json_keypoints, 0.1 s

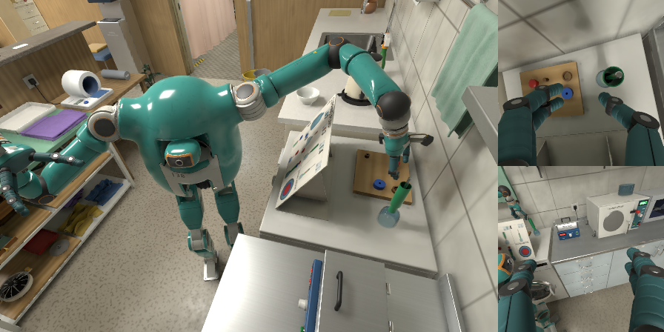R 330 -278 372, 54 76 -37, 80 -60 -6, 126, tips 0 -75 146, 12 74 147, -12 74 147. L 314 645 209, 5 36 -93, 74 -64 -21, 51, tips 0 34 146, 12 -33 147, -12 -33 147. Base. Camera 791 148 777, -71 6 -70, 15 99 -7
{"right": {"points": [265.6, -369.0, 416.5, 271.6, -234.5, 376.5, 388.5, -321.6, 367.7], "thumb": [0.0, -74.9, 145.6], "index": [11.5, 73.6, 146.7], "middle": [-11.5, 73.6, 146.7]}, "left": {"points": [307.5, 601.7, 320.3, 340.1, 622.9, 201.5, 287.9, 667.9, 216.0], "thumb": [0.0, 34.4, 145.7], "index": [11.5, -33.2, 146.7], "middle": [-11.5, -33.2, 146.8]}, "base": [0.0, 0.0, 0.000]}

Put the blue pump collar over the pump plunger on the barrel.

{"right": {"points": [265.2, -369.1, 416.5, 271.2, -234.6, 376.4, 388.2, -321.7, 367.7]}, "left": {"points": [289.1, 627.8, 292.5, 320.4, 641.4, 172.2, 257.4, 672.3, 180.0], "thumb": [0.0, 34.9, 145.6], "index": [11.5, -33.3, 146.6], "middle": [-11.5, -33.4, 146.7]}, "base": [0.0, -0.1, 0.000]}
